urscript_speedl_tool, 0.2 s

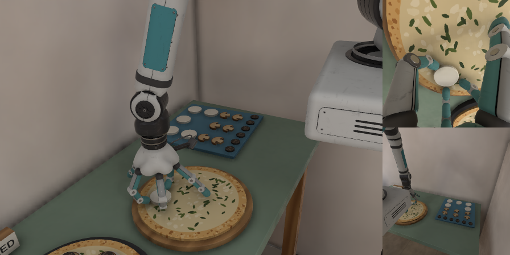R -103 540 661, 0 100 0, -41 0 -91, 57, tips 0 -36 140, 109 -35 132, 21 30 139, -21 30 139, -110 -35 132. Base. Camera 574, -2 47 88, 100 5 0

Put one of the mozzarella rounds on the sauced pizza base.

speedl(in_tool([-0.003, -0.025, -0.086, 0.00, 0.00, 0.00]), a=5)
rq_move(153)
set_thumb([0.000, 0.000, 0.000])
set_index([0.000, 0.000, 0.000])
set_middle([0.000, 0.000, 0.000])
set_ring([0.000, 0.000, 0.000])
set_little([-0.005, -0.002, -0.001])
set_base([0.000, 0.000, 0.00])
